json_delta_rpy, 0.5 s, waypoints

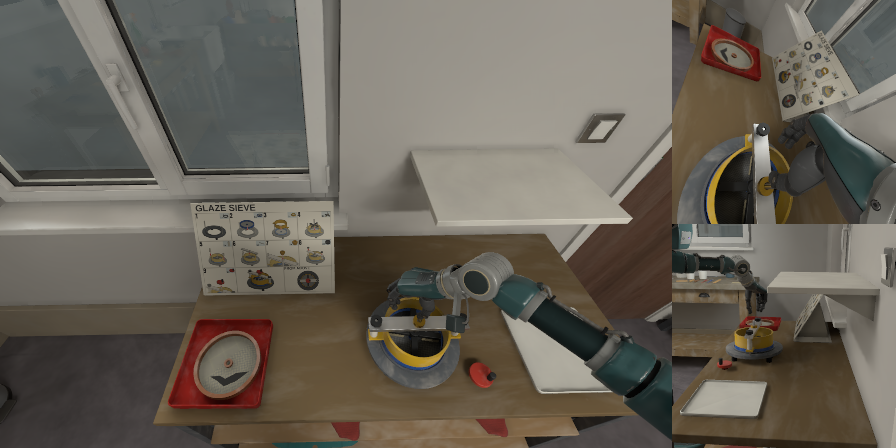R 462 -191 199, 0 -1 -100, 55 83 0, 44, tips 15 17 124, 24 76 125, 6 76 126, -10 40 66, -22 39 60. Base. Camera 134 -9 819, 70 -3 -71, -4 -100 0

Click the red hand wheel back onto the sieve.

{"arm": {"position": {"x": 2.6, "y": 66.0, "z": -20.7}, "rotation": {"roll": 0.0, "pitch": 0.1, "yaw": 20.2}, "thumb": {"thumb_x": 0.2, "thumb_y": 0.0, "thumb_z": 0.0}, "index": {"index_x": -0.2, "index_y": 0.3, "index_z": 0.2}, "middle": {"middle_x": 0.0, "middle_y": -0.1, "middle_z": 0.0}, "ring": {"ring_x": 0.0, "ring_y": -0.1, "ring_z": 0.0}, "little": {"little_x": 0.2, "little_y": 0.0, "little_z": 0.1}}, "base": {"forward": 0.0, "left": -0.1, "turn_left": 0.0}}
